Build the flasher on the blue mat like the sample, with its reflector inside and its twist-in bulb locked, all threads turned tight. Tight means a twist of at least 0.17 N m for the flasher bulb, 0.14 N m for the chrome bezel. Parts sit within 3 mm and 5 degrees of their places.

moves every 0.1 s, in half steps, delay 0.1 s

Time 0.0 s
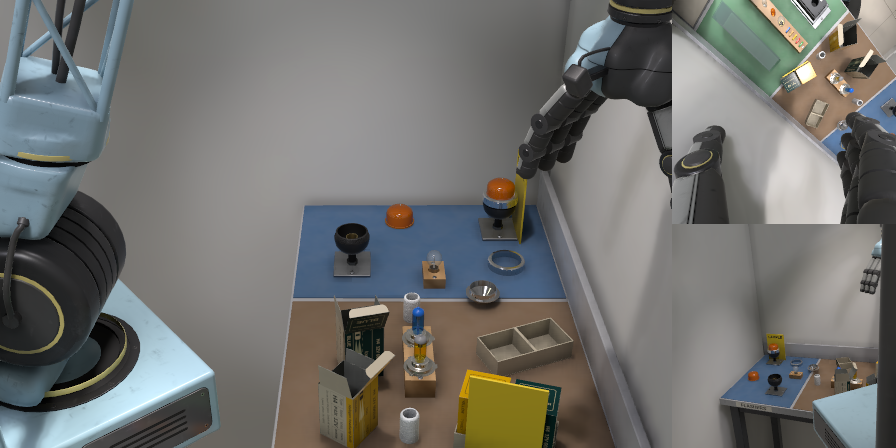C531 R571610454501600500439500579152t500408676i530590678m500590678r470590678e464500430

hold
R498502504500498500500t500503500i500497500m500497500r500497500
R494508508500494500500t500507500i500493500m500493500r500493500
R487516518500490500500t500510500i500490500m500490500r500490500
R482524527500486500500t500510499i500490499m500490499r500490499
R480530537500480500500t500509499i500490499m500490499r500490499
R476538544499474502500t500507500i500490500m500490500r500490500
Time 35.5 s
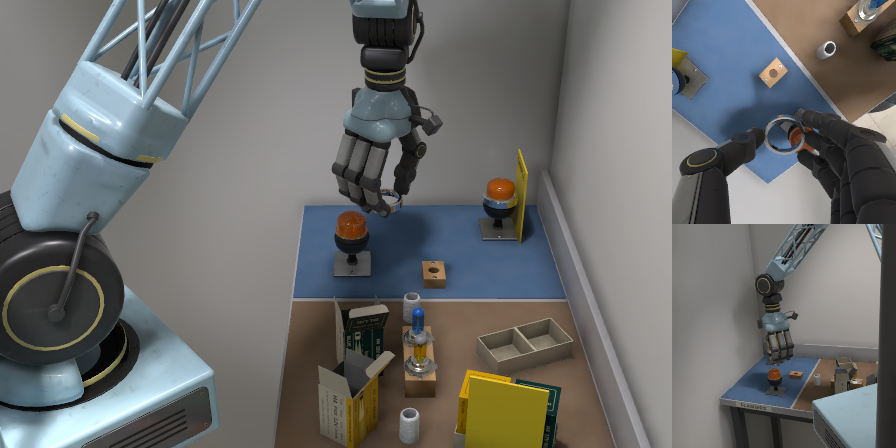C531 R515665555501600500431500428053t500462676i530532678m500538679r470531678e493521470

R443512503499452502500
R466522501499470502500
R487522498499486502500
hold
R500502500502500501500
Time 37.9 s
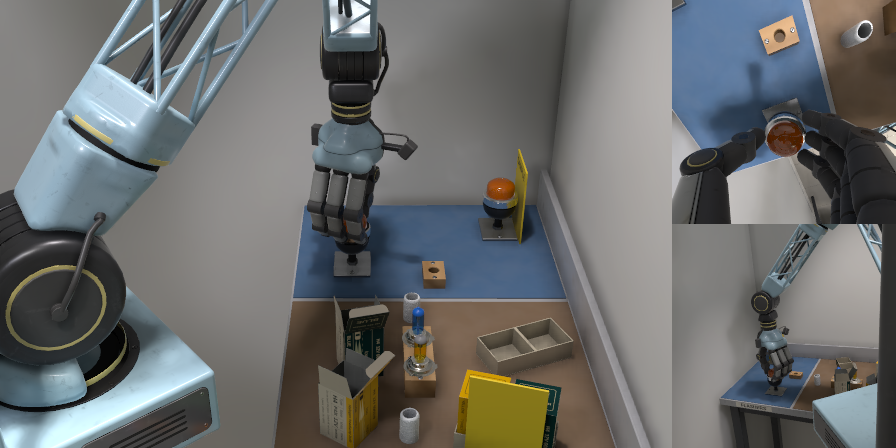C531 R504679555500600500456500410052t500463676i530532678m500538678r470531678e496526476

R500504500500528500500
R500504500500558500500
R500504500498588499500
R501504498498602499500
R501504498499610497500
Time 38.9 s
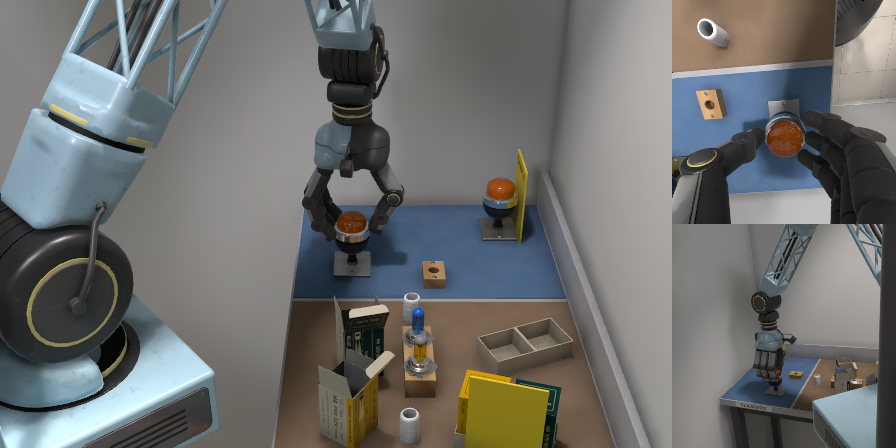C531 R505679555500600500404500526052t500463676i530532678m500538678r470531678e481521485

R498504499498612499500
R498504499500614500500e451496532
R498504499500614500500
R498504499498612499500
R498504499498612499500
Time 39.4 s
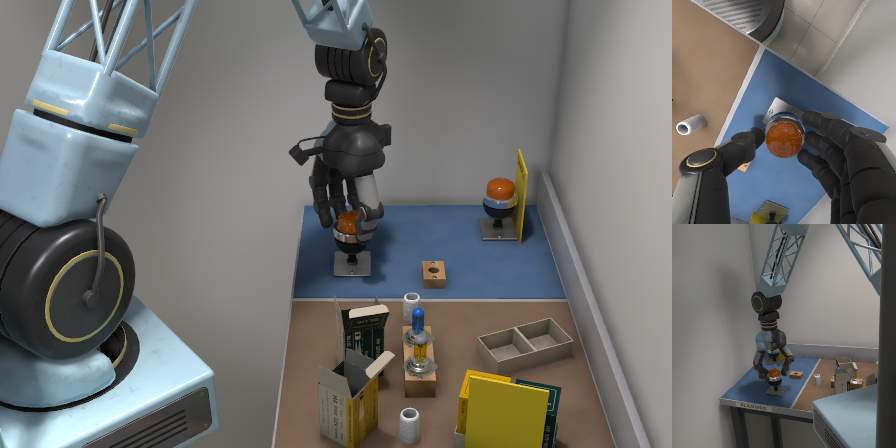C531 R504679555500600500467500594052t500462676i530532678m500538678r470531678e470519491

R498504499498612499500
R498504499500612500500
R500504500500612500500
R498504499498614499500
R497504501498614499500
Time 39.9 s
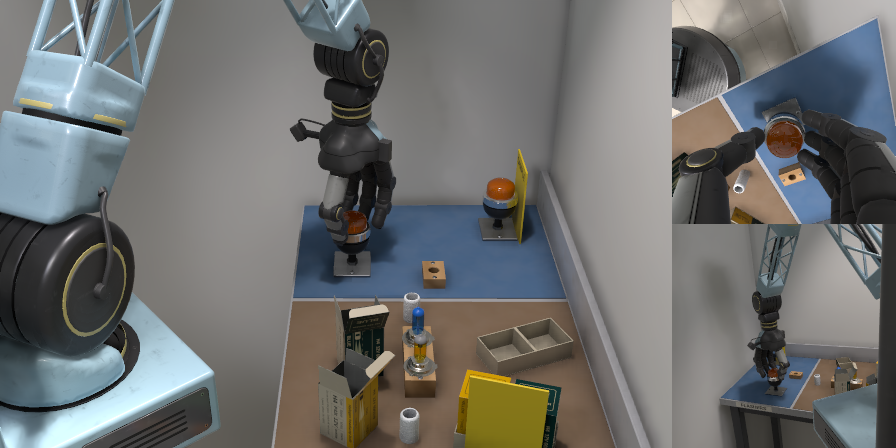C531 R504679555500600500558500582052t500462676i530532678m500538678r470531678e460519498

R499504502498612499500
R500504500498612499500e450512534
R500506500498612499500
R499506502501614498500
R500504500501614498500
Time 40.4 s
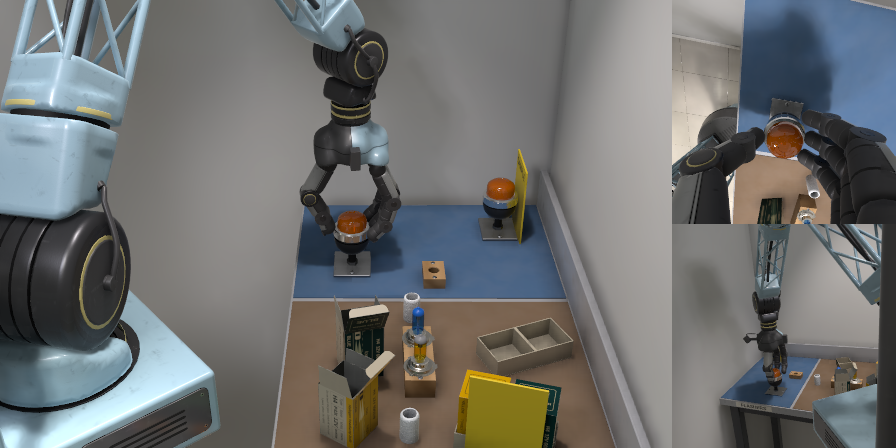C531 R504679555500600500600500499052t500462676i530532678m500538678r470531678e449522505

R500504500500612500500
R500504500498612499500
R500504500498612499500
R500504500498612499500e448528539
R500506500500610500500
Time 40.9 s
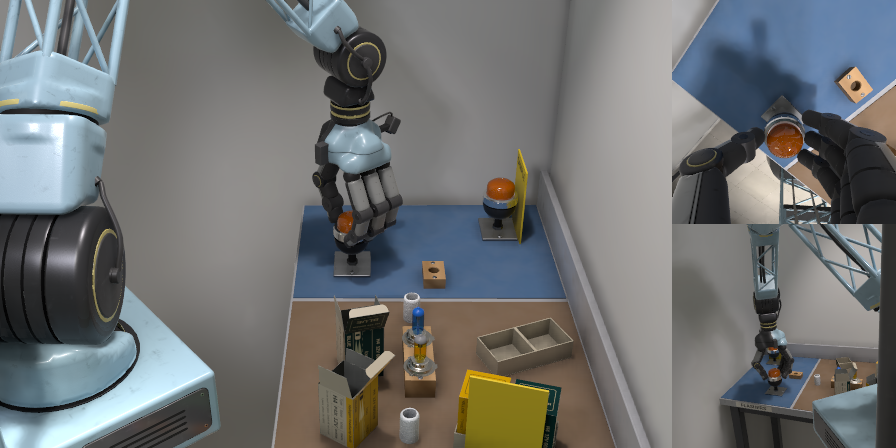C531 R504679555500600500557500418052t500462676i530532678m500538678r470531678e437525512

R500504500500608500500
R500504500500608500500
R502504501500608500500
R500504500498606499500e451538536
R502504501498604499500
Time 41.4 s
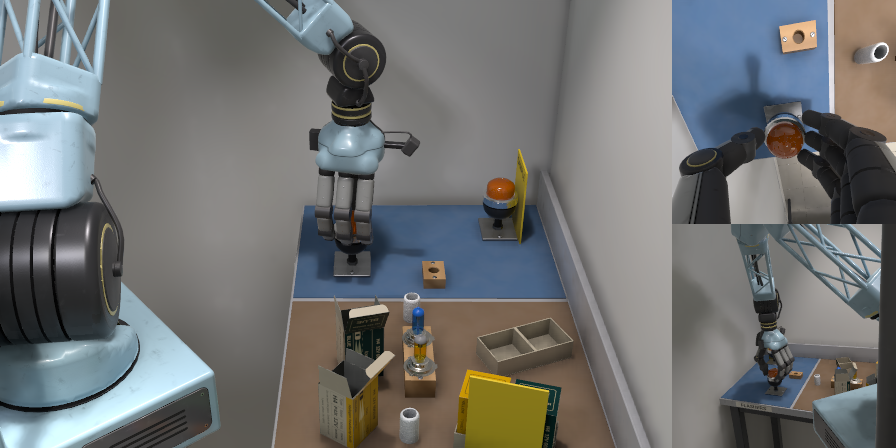C531 R504679555500600500468500405052t500463676i530532678m500538678r470531678e426532520

R500504500500596500500
R500504500500586500500
R500504500500560500500
R500504500500530500500
R500504500
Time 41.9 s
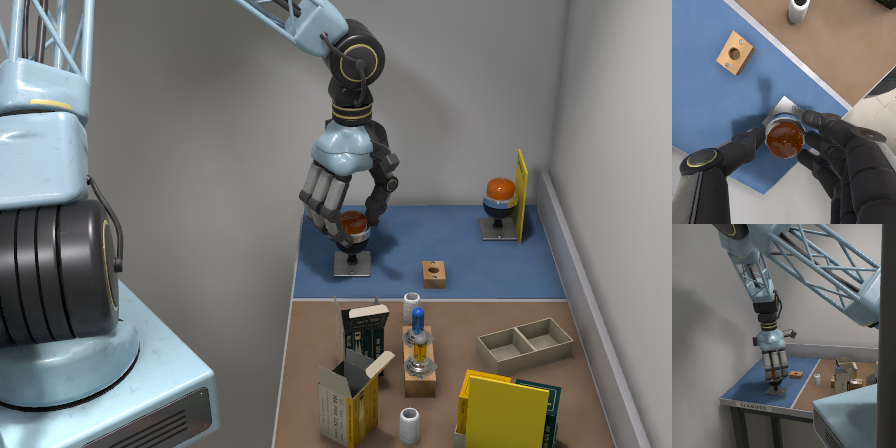C531 R504679555500600500415500447052t500463676i530532678m500538678r470531678e417539527

hold
hold
R500500500
hold
hold
hold
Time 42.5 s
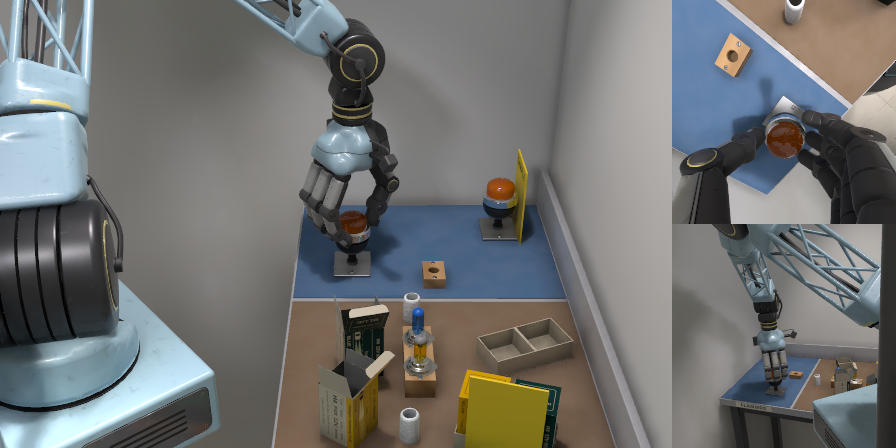C531 R504679555500600500415500448052t500463676i530532678m500538678r470531678e417539527

R500500500
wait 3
R500504500
R500506500500502500500t500502500m500496500
R500506500t500499500m500500501
Ri500501500m500501500r500501500
Rt500499500
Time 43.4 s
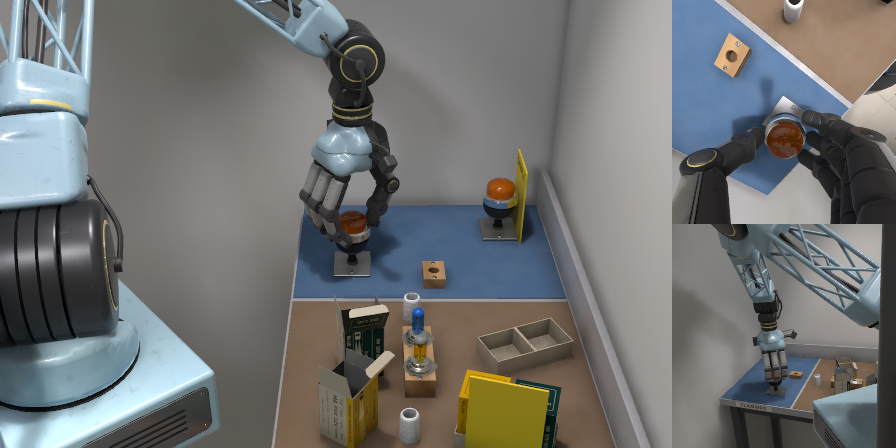C531 R504679555500600500414500449054t500462676i530532678m500540679r470531678e417540527

R500504500500496500500t500499500i500502500m500500499r500502500
R498502499500472500500t500498500i500503500m500501500r500503500
R500502500500442500500t500494500i500507500m500505500r500507500
R501502498500418500500t500493500i500509500m500506500r500509500
R501502498500406500500m500504500
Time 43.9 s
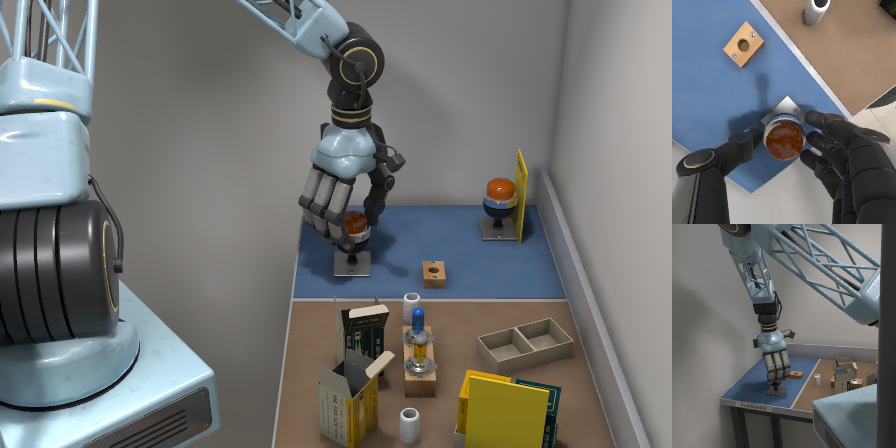C531 R504680555500600500430500428062t500458676i530537678m500543678r470536678e419538526

R498500499500400500500t500498500m500501500
R500500500502398501500m500498500r500502500
R500500500502396501500t500501500m500497500e543474472
R500502500502396501500
R498500499500396500500
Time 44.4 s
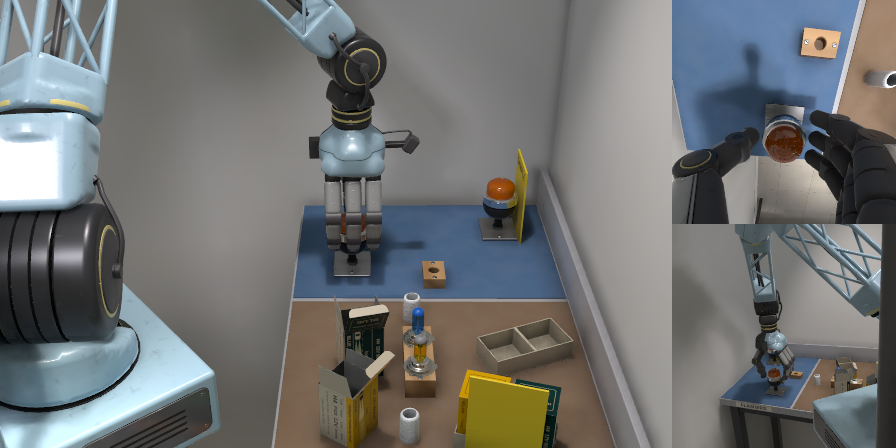C531 R504681555500600500510500401066t500455676i530542678m500544678r470542678e430531519

R498500499500394500500
R500500500499392502500
R500502500499390502500
R500500500502390501500
R501500498502392501500
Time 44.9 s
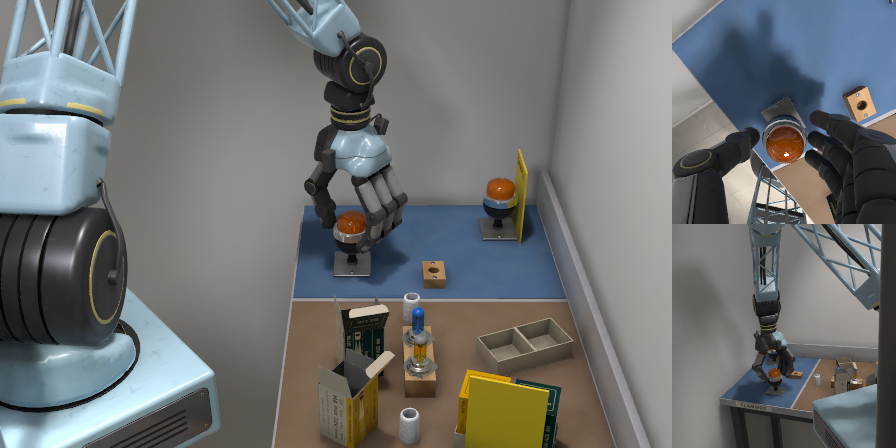C531 R504681555500600499586499449064t500455676i530542678m500543678r470542678e441525512

R501498498502392501500
R500500500499390502500
R500500500499388502500
R501500498501386503500e542492474
R501498498502386501500
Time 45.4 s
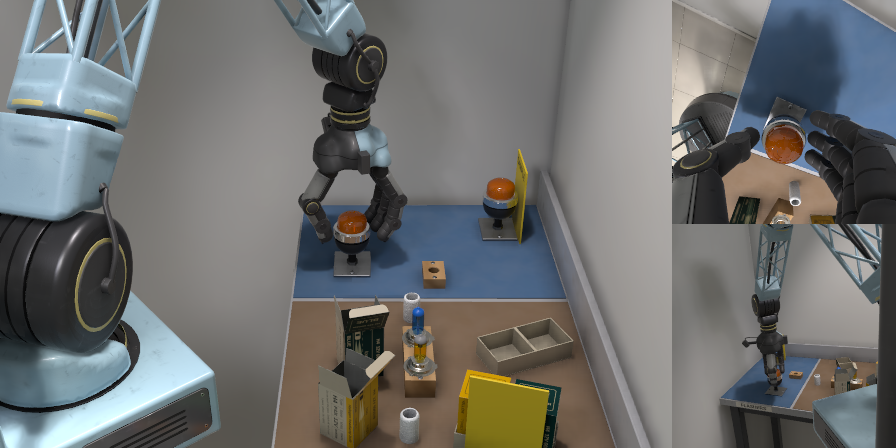C531 R504681555500600499591500542064t500455676i530542678m500543678r470542678e453522504

R499500497502386501500
R500500500500386500500
R500500500499386502500
R500498500499386502500
R500500500501386503500
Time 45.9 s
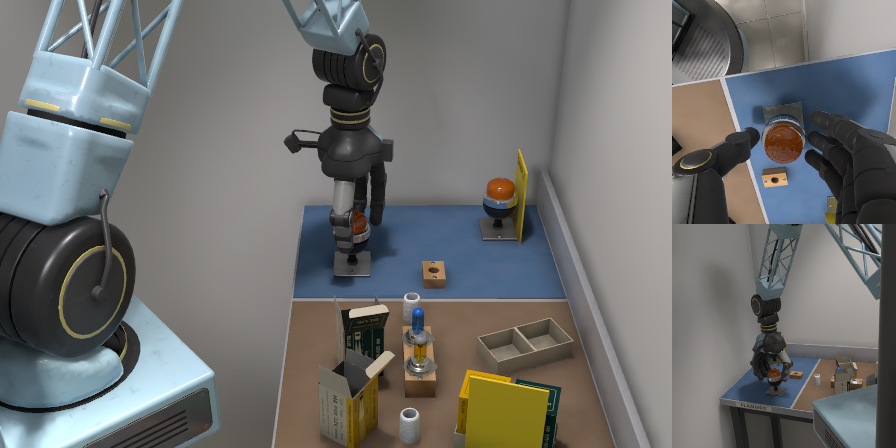C531 R504681555500600499515501599064t500455676i530542678m500543678r470542678e463520497

R503500499502386501500
R502500501502386501500
R500500500500386500500
R500500500499386502500
R500500500499386502500
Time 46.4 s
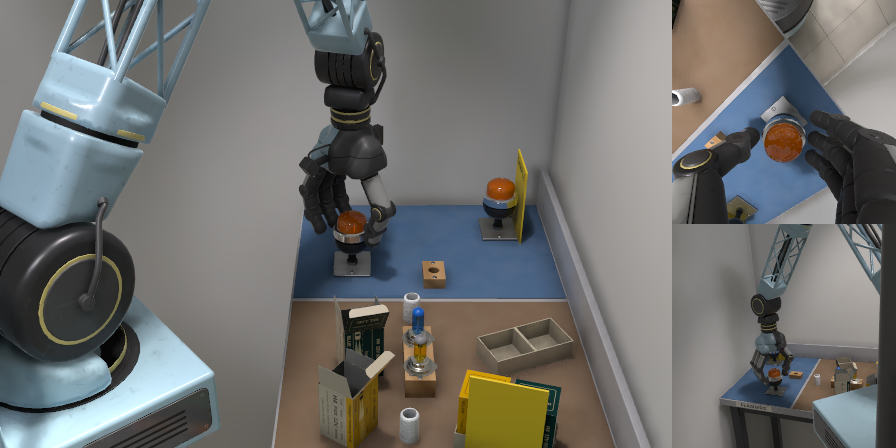C531 R504681555501600500425501566064t500455676i530542678m500543678r470542678e475521490

R500500500501386503500
R500500500502388501500e542508474
R500500500502390501500
R500500500502390501500t500503500i500497500m500496499r500497500
R500500500500392500500t500507500i500493500m500492499r500493500
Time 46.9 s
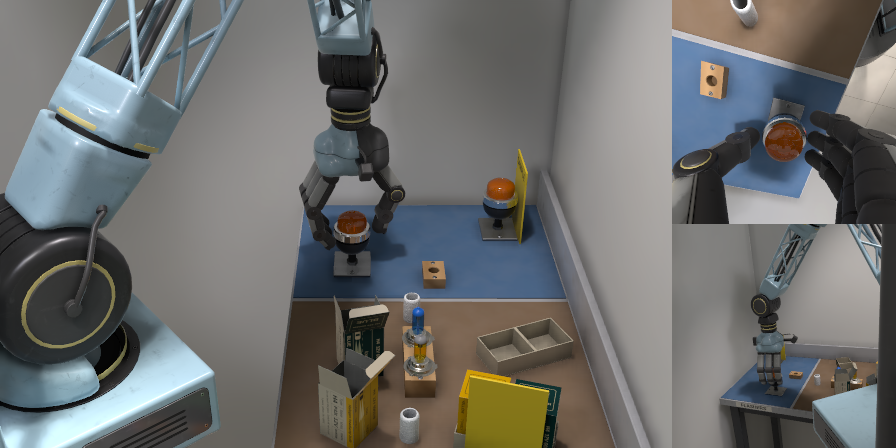C531 R504681555500600500403500475064t500455676i530542678m500543678r470542678e486523483

R501500498500398500500t500510500i500490500m500490500r500490500
R497498501500410500500t500501500i500501500m500500501r500501500
R500500500499432502500t500501500i500502500m500499500r500502500
R500500500501462503500t500505499i500501500m500497499r500501500
Rt500509497i500497499m500494498r500497499
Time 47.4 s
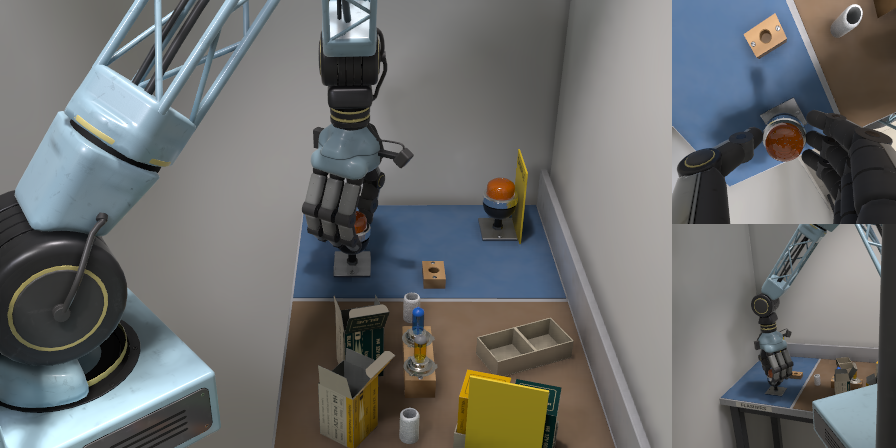C531 R504681555500600499447500415057t500459676i530538678m500540679r470538678e496527477

Rt500508498
Rt500510498i500495499m500491498r500495499
R501500498500504500500m500491499r500496500
R501500498501524498500
R501500498498550499500t500510498i500498500m500490499r500498500
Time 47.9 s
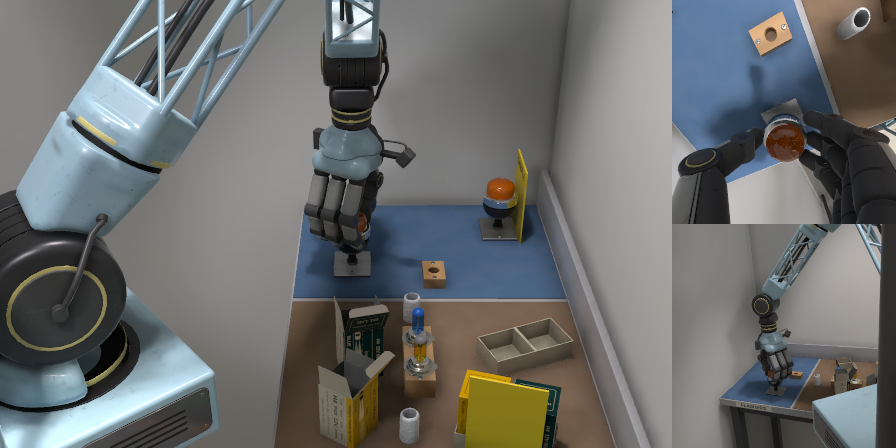C531 R504681555500600500448500415054t500462675i530533677m500540678r470532677e498528476

R501500498498578499500i500498500r500498500
R501500498500596500500
R499498497501608498500m500489498
R499500497499612497500
R499500497498614499500e446484534
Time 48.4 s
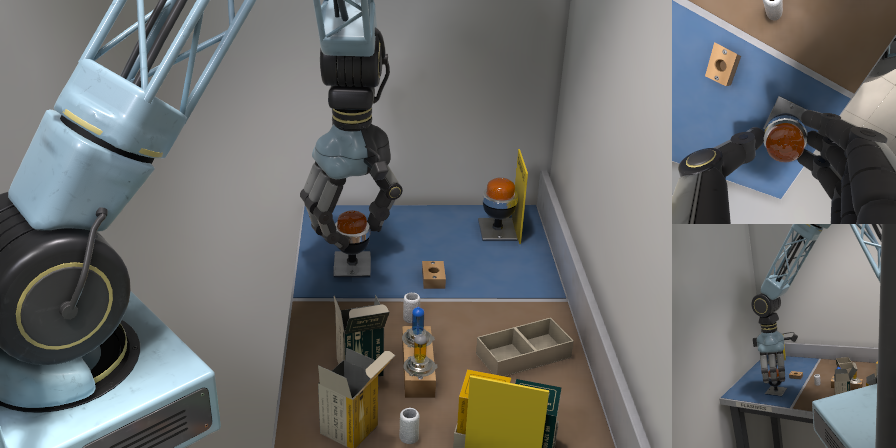C531 R505681555500600500404500473054t500462675i530530677m500540678r470530677e490524481

R499500497498614499500
R498500499500614500500
R498500499501614498500
R498500499499614497500
R496500498498612499500
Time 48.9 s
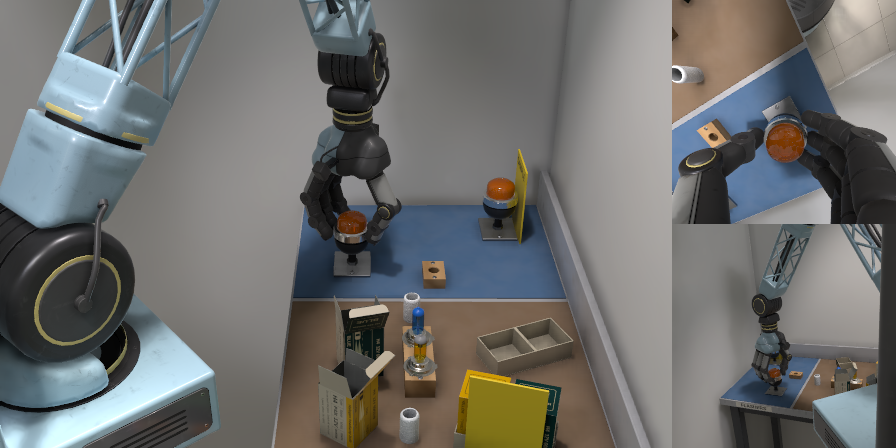C531 R505681555500600500424500565054t500462675i530530677m500540678r470530677e478521488

R497500501498612499500
R497500501500614500500
R497500501499614497500
R497500501499612497500
R499500502498612499500e449502533
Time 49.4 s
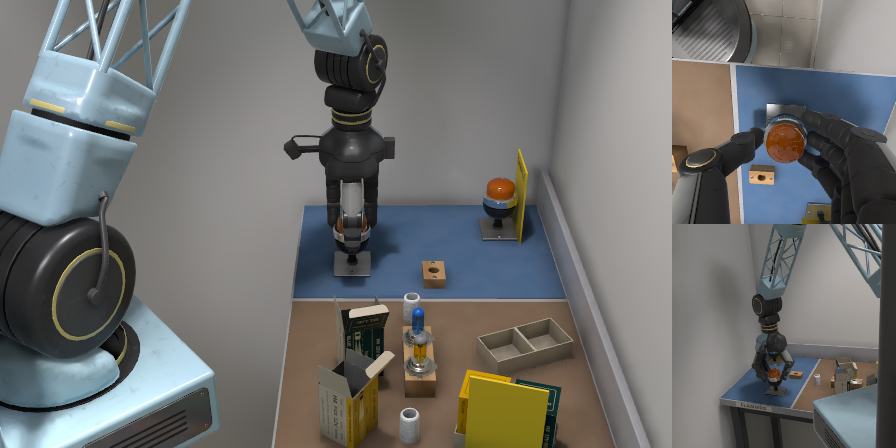C531 R504681555500600500511500599054t500462675i530530677m500539678r470530677e467520495

R499500502500612500500
R499500502500612500500
R499500502498614499500
R501500503498614499500
R501500503498612499500
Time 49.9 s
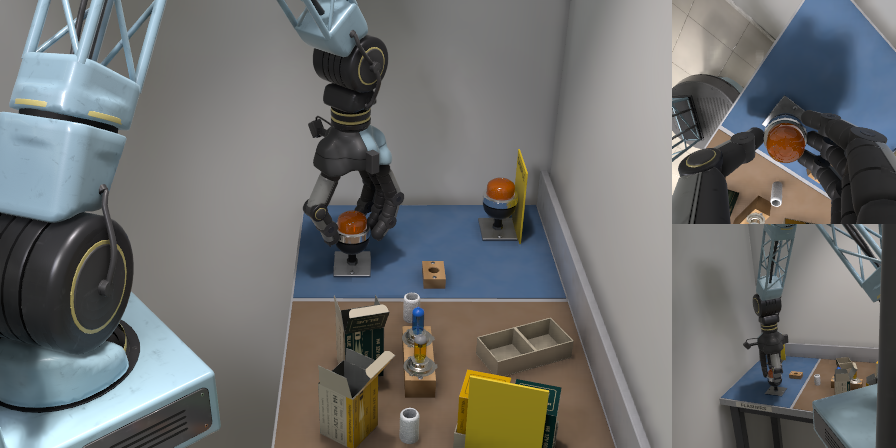C531 R504681555500600500589500546054t500462675i530530677m500539678r470530677e456521502

R501500503499612497500
R501502503499612497500
R501500503501614498500
R504502502500612500500e452520535
R504502500500610500500
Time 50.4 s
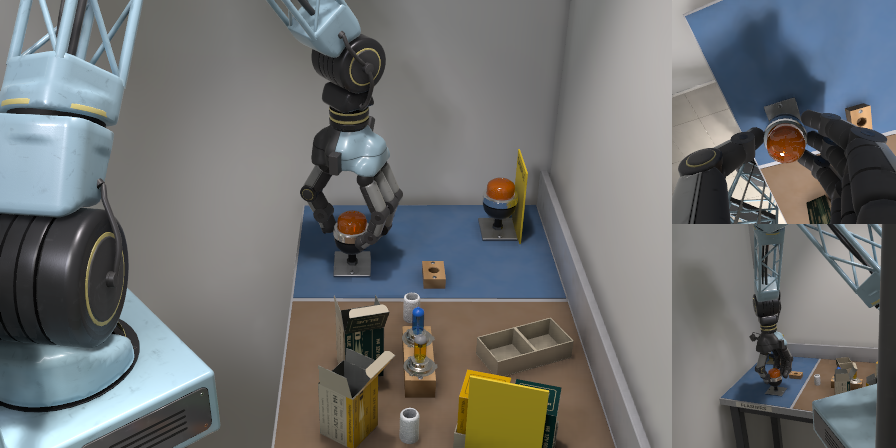C531 R504681555500600500588500452054t500462675i530530677m500539678r470530677e444524509

R504502502498608499500
R503500499498608499500
R503502499500608500500
R503502499501608498500
R504500497499604497500
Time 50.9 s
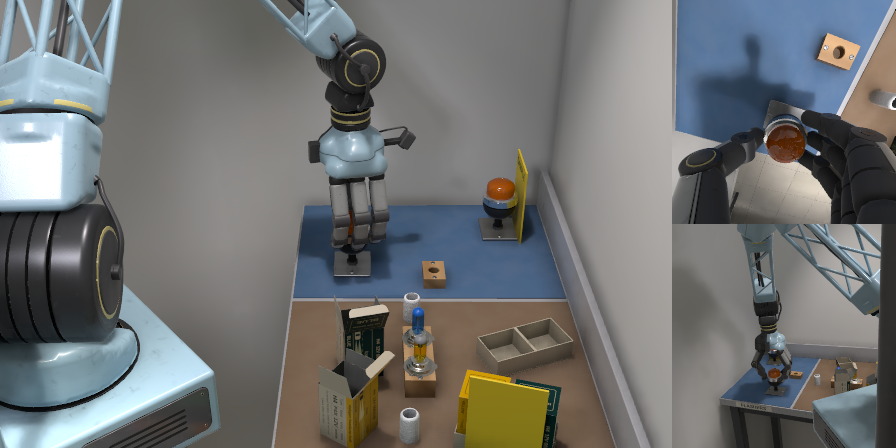C531 R504681555500600500513500401054t500462675i530530677m500539678r470530677e433529517

R503500499498592499500e455532534
R504502497500576500500
R501502498500546500500
hold
hold
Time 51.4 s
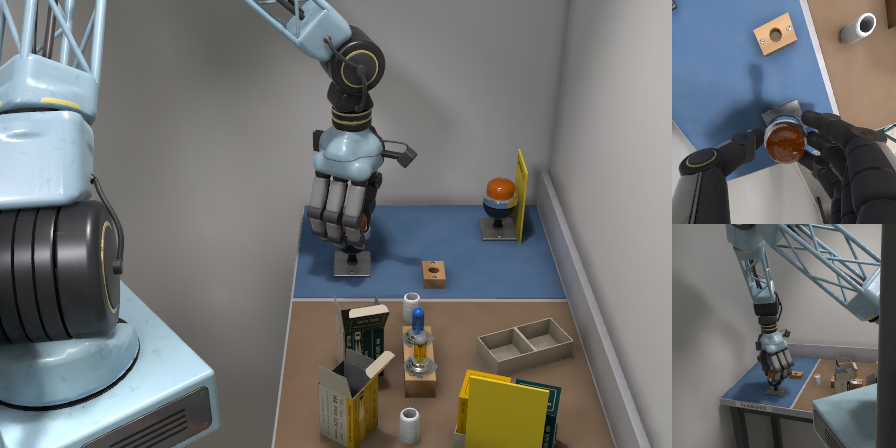C531 R504681555500600500452500412053t500463675i530530677m500539678r470530677e424535523

hold
R501500498500502500500t500505499m500494499
R501500498500504500500t500501500m500500501
Rt500499500i500501500m500501500r500501500
R499498497
R499484497t500499500i500502500m500501500r500502500
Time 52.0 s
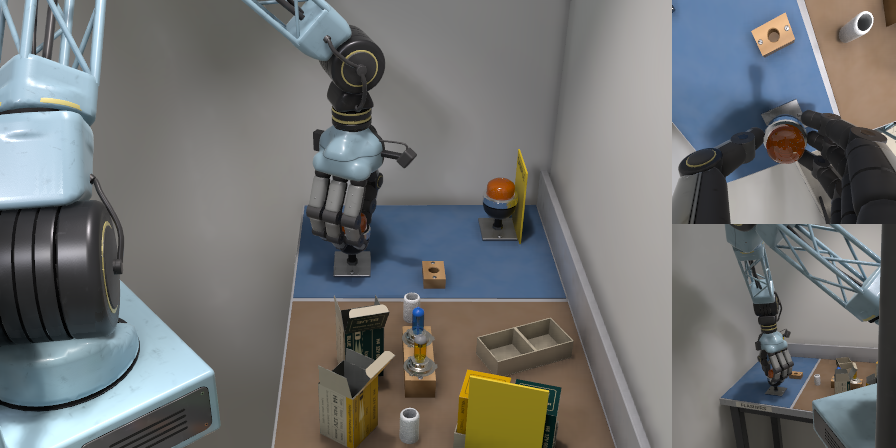C531 R504681555500600500451500413056t500462676i530530677m500541679r470530677e423536524

R500466500t500499500i500502500m500501500r500502500
R500440500t500496500i500506500m500505500r500506500
R500422500t500492500i500512501m500508500r500512501
R500402500t500489500i500515501m500510500r500515501
R500394500t500488500i500515501m500511500r500515501
